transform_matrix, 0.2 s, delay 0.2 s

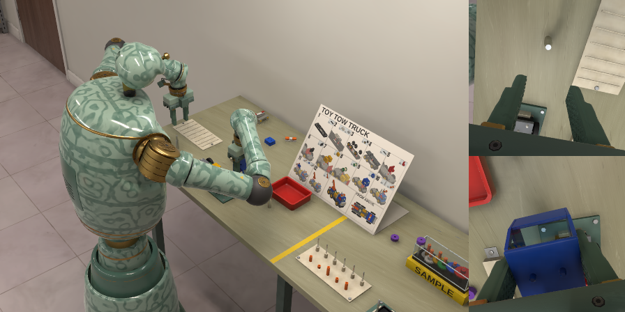R 441 -97 118, 1 -2 -100, -97 -24 0, 55. L 360 273 149, 0 0 -100, 98 19 0, 44. Base. Camera -390 -1591 1410, 38 72 -58, 88 -47 0
right matrix: 0.244 -0.970 0.008 0.441 -0.970 -0.244 -0.016 -0.097 0.017 -0.004 -1.000 0.118; gripper: 0.055
left matrix: -0.191 0.982 0.003 0.360 0.982 0.191 0.001 0.273 0.000 0.003 -1.000 0.149; gripper: 0.044
base: 0.000 0.000 0.000

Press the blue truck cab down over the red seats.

right matrix: 0.181 -0.984 0.009 0.400 -0.984 -0.181 -0.008 -0.032 0.010 -0.007 -1.000 0.112; gripper: 0.045
left matrix: -0.191 0.982 0.003 0.360 0.982 0.191 0.000 0.273 0.000 0.003 -1.000 0.149
base: 0.000 0.000 0.001
